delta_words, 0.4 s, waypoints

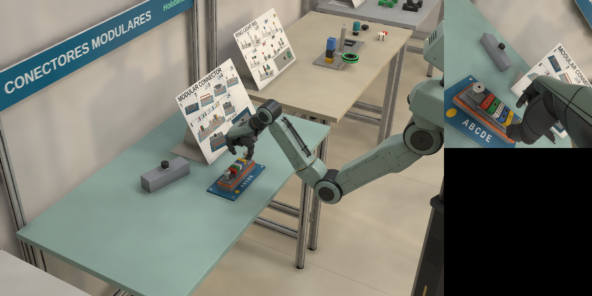R 63 1236 1843, 9 98 15, -85 0 52, 29, tips 20 21 149, 20 86 150, 8 52 79, -13 51 70. Base. Camera 1335, 0 55 84, 100 1 0

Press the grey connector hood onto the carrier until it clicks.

R up 28 tipaway 0 open 8t499496500i500508500m500500510r500497509 B500500500
